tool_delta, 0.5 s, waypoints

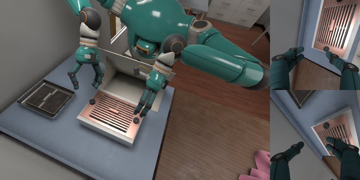R -156 402 321, -11 84 -53, 73 43 54, 60, tips 0 -39 145, 12 38 146, -12 38 147. L 61 404 234, -34 84 -43, 17 50 85, 59, tips 0 39 146, 12 -37 147, -12 -38 146. Base. Camera 606, 8 79 61, 100 -10 0

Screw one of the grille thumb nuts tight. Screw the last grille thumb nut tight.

R498499497501498500501t500500500i500500500m500500500 L501498497502501497501t500500500i500499500m500500500 B500500500
